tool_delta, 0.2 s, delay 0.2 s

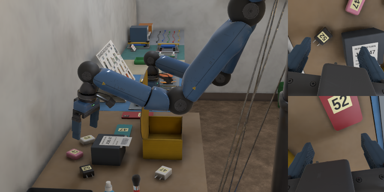R 27 635 1632, 0 100 0, 30 0 95, 94. L -223 555 1188, -14 98 10, 46 -2 89, 94. Base. Camera 715, -1 34 94, 100 2 0

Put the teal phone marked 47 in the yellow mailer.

R528478514501503474500 L523514538499506506474 B499500500
